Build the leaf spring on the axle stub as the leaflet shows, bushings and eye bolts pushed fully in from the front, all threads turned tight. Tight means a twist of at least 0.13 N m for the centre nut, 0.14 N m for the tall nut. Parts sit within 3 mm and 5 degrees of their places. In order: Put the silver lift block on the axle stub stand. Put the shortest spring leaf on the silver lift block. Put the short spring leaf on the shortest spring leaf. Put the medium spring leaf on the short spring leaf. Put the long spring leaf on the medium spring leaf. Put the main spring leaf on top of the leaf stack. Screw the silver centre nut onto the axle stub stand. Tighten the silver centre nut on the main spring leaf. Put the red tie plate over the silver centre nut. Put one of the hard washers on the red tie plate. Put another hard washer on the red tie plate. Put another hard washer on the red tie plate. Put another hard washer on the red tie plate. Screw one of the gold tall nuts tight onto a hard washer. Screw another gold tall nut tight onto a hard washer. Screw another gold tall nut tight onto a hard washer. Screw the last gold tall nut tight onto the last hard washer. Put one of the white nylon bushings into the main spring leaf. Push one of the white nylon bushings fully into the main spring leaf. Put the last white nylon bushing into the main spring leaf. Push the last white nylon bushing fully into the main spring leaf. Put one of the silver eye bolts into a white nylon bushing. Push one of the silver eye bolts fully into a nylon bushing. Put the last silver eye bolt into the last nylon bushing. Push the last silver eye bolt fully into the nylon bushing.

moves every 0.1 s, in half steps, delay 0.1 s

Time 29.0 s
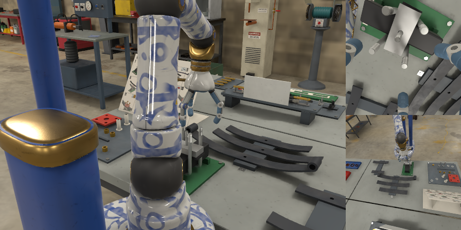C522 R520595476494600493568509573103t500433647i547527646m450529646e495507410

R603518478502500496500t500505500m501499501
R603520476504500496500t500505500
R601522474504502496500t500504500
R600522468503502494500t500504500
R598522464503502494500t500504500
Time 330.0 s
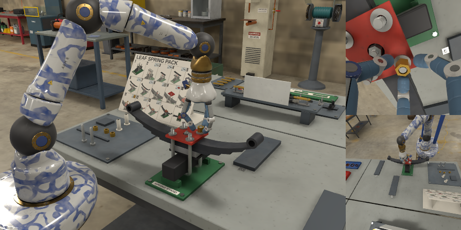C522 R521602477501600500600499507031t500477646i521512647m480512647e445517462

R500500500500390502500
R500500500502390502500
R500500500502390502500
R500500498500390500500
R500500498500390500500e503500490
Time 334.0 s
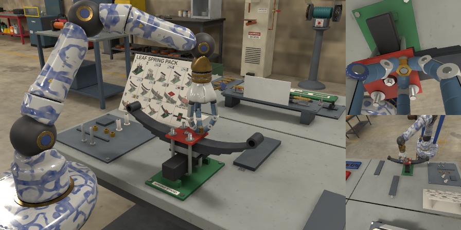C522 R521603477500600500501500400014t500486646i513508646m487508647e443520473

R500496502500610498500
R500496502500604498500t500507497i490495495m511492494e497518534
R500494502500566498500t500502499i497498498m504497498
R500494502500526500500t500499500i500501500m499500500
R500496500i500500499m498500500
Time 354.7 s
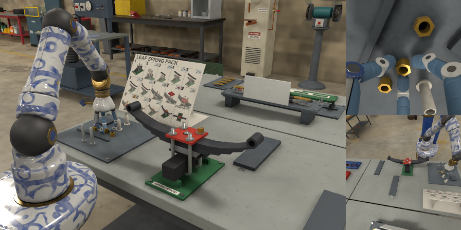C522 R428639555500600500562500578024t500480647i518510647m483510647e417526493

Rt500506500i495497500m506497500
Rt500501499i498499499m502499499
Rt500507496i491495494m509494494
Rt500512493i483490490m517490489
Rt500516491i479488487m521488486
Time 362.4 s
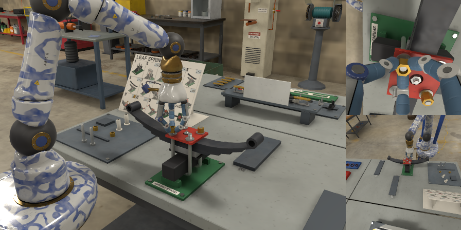C522 R499602475500600500588500547014t500485646i513507646m487506646e429508450

R500500500500610500500
R500502502500610500500e497502514
R500500502500610498500
R500500502500608498500
R500500500500608498500
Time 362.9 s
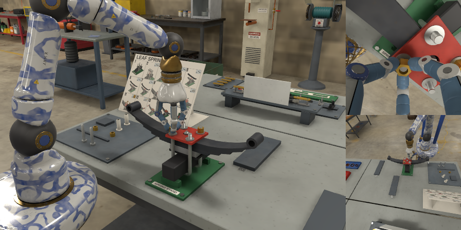C522 R498602475500600500587500451014t500485646i513508646m487507647e428508452

R500500500500610500500i488493493m514492492
R500500500500610500500
R500500500500610498500
R500500500500608498500
R500500500500608498500
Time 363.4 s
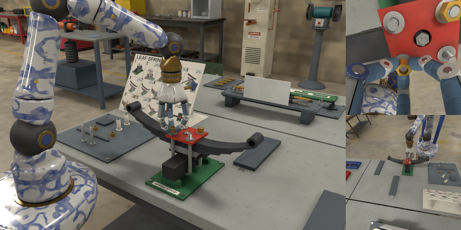C522 R498602475500600500507500400014t500485646i514508646m487507647e427508454

R502500500498610498500
R500500500500604500500t500508496i490496495m510493494
R500496500500566500500t500503499i497498499m503498499
R500494498500518500500t500499500i501500500m499500500
R500494500500460500500t500499500i501501500m499501500
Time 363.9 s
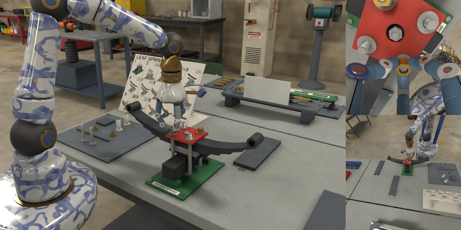C522 R498602475500600500435500424016t500484647i514508646m487508647e427509456

R500496500500416500500t500498499i501501499m499501499
R500500500500396500500t500498499i502501499m498501499
R500500500500392500500t500495500i505502500m495504500
R500500500500392502500t500494500i506503500m494504500
R500500500500392502500t500496500i504502500
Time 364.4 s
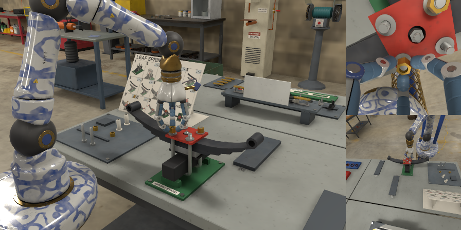C522 R498602475500600500507500400025t500479646i518510646m483510647e427508454

R500500500500392502500i501501500m498501500
R500500500500392500500
R500500500500392500500
R500500498500392502500i500500501
R500500500500392502500
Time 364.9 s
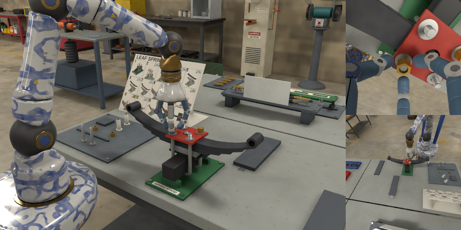C522 R498602475501600500587499451031t500477646i520512646m479512647e428508452

R500500500500392502500
R500500500500392502500
R500500500500392502500
R500500500502392500500
R500500500502392500500
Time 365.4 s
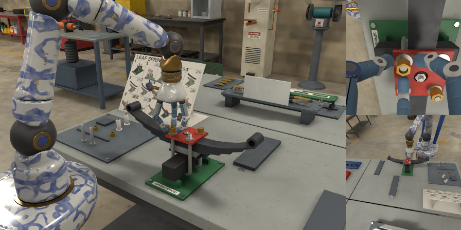C522 R498602475500600500589500545032t500477646i521512647m479512647e428508451

R500500500500392502500
R500500500500392502500
R500500500500392500500
R500500500500392500500
R500500500500392500500
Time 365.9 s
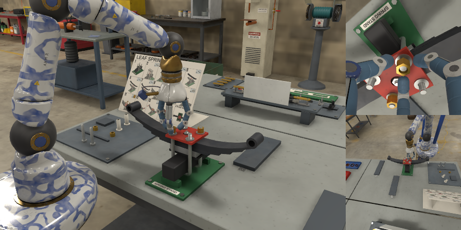C522 R498602475500600500512500599032t500477646i521512647m479512647e429508449

R500500498500392502500
R500500498500392502500
R500500500500392500500t500502501i497498500m502498500
R500500500502392500500t500504501i495497500m504497500
R500498500502398500500t500505500i495497500m504497500
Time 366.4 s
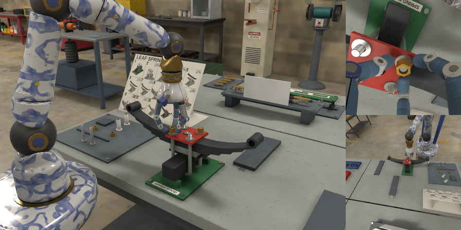C522 R498602475500600500424500565029t500477647i520511647m480511647e430508448

R500500500500436500500t500506500i495497500m505498500
R500500500500476500500t500506500i495497500m505498500
R500500502500496500500t500505500i495497500m505498500
Rt500501500i495497500m505497500
Rt500504498i495497497m504497498
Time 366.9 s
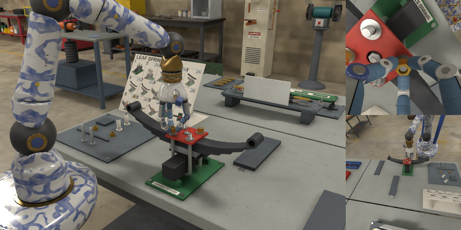C522 R498602475500600500405500531016t500484648i514508648m486509647e430508448

R500500500t500508496i490494494m508495495
R500500500500524500500t500513494i485492491m513492492
R500500500500566500500i485492491m513492492
R500500500500598500500t500512494
R500498500500610500500
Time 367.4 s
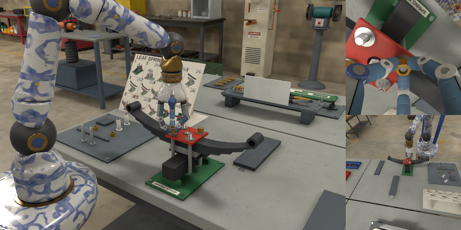C522 R498602475500600500419500559014t500485647i513507647m487508647e430508448

R500498500498612500500
R500498500498612500500
R500498500500610498500
R500498500500610498500
R500498500500612500500e495500512
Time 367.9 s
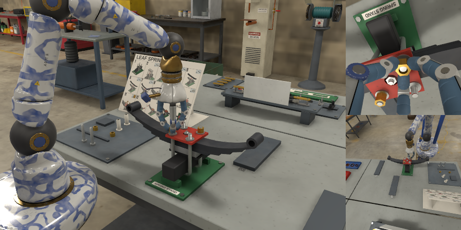C522 R498602475500600500506500600014t500485647i513507647m487508646e429508449

R500500500500612500500
R500498500500610500500
R500498500500610500500
R500498500498612500500
R500498500498612498500
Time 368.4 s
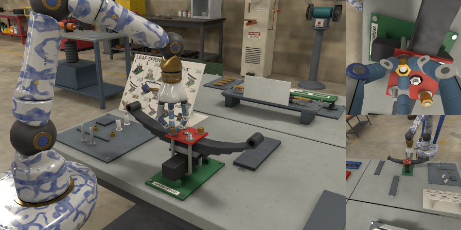C522 R498602475500600500588500548014t500485647i513507647m487508646e429508451

R500498500500610498500
R500498500500610498500
R500498500500612500500
R500498500500612498500
R500498498500610498500
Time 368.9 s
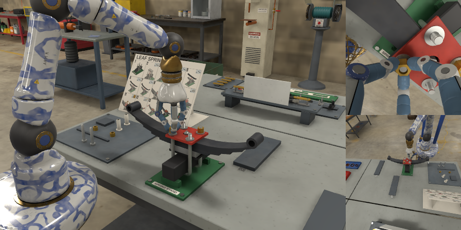C522 R498602475500600500587500451014t500485647i513507647m487508646e428508453

R500498498500610498500
R500498500500612500500
R498498500500612500500
R500498500500610498500
R500498500500610498500
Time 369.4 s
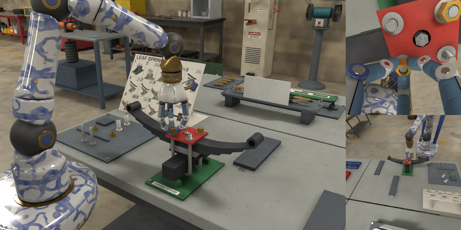C522 R499602475500600500505500400014t500485647i513507647m487508646e427508455

R498498500500610498500
R500498500500612500500
R500498500500588500500t500506497i493496496m506495496
R500498500498544500500t500501500i499500500m500500501
Rt500499500i501500500m499500500
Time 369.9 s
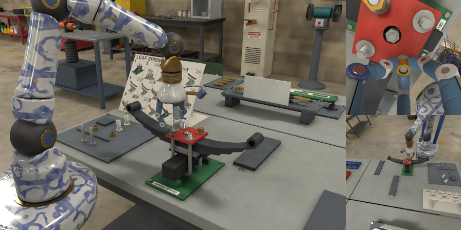C522 R499602475500600500426500433015t500485647i513508647m487508647e427509457

Rt500498500i501501500m499501500
R500498500t500498499i501501499m498501499
Rt500498499i502501499m498501499
Rt500494500i506504500m494503500
Rm495502500
Ri504502500
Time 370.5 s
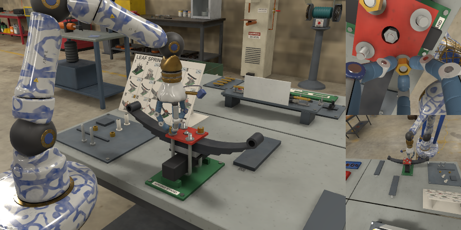C522 R498602475500600499425499434023t500481646i516509647m483510646e426509457

hold
R500500500500476500500
R500500500500434500500
R500500500500402502500
R500500500500390502500
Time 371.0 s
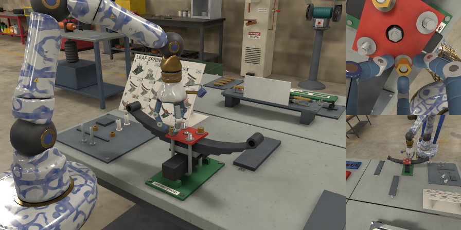C522 R499602475500600499441500419031t500477647i520511647m480512646e427509457

R500500500502390502500
R498500498502390502500
R500500498500390500500
R500500500500388500500
R500500500500388502500
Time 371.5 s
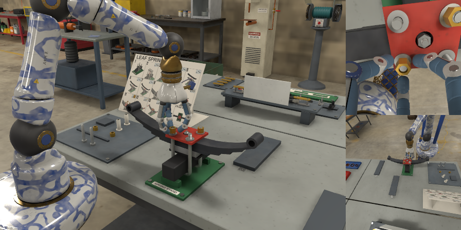C522 R499602475500600500536500407031t500477647i520511647m480512646e427508454

R500500500500390502500
R500500500500390502500
R500500500500390502500
R500500500500390502500
R500500500502388502500
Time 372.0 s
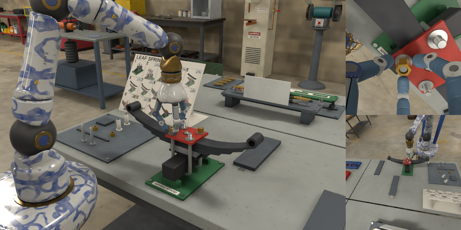C522 R498602475500600500598500480031t500477647i520511647m480512646e428508452

R500498500502388500500
R500498500500390500500
R500500500500390500500
R500500500500390502500
R500500500500390502500
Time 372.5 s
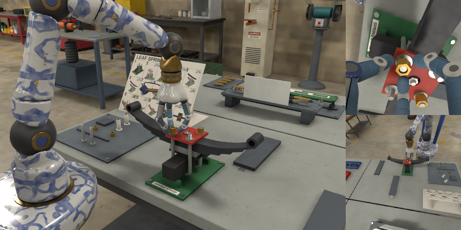C522 R498602475501600500569499573031t500477647i520511647m480512646e429508450

R500500500500388500500
R500500500500388500500
R500500500500390502500
R500500500500390502500
R500500498500390500500
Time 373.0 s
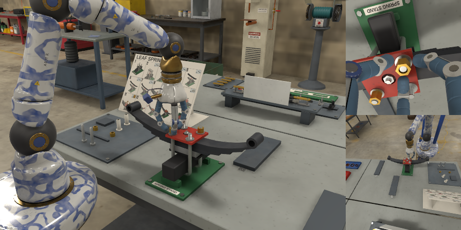C522 R498602475500600500475500597031t500477647i520511647m480512646e430508449

R500500500502388500500t500506500i495498500m504498500
R500500500502388500500
R500500500500414500500t500506500i495498500m504498500
R498498500500456500500t500506500i495497500m504498500
Rt500505500i496497500m504498500
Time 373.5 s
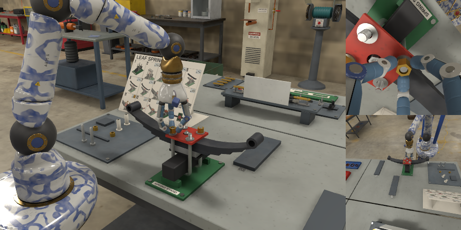C522 R499602475500600500407500537021t500482647i516510647m483510646e430508448

R500500500t500501499i495497500m504498500
Rt500500499i499499500m504497500
R500500500500524500500t500506498i495496497m504497498
R500500500500568500500t500511496i490494494m509495495
R500500500498600500500t500515494i485492491m513492492
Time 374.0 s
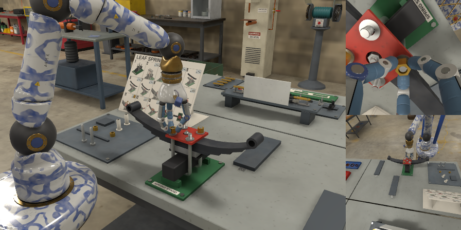C522 R498602475500600500407500537016t500483647i514508647m486508647e430508448

R500500500498610500500
R500500502500610500500
R500500500500610498500t500512494
R500500500500610498500
R500500500500612500500e495500512
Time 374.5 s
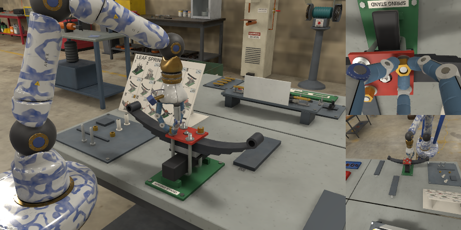C522 R498602475500600500476500597014t500486647i513508647m487508646e430508449

R500500500500612500500
R500500502500610500500
R500500500500610500500
R500500500500612500500
R500500500498612498500
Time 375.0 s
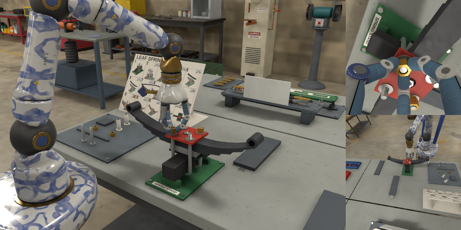C522 R498602475500600501569500572014t500486647i513508647m487508646e429508451

R500500500498610498500
R500500500500610500500m512491492
R502500500500612500500
R500500500500612498500
R500500500500610498500
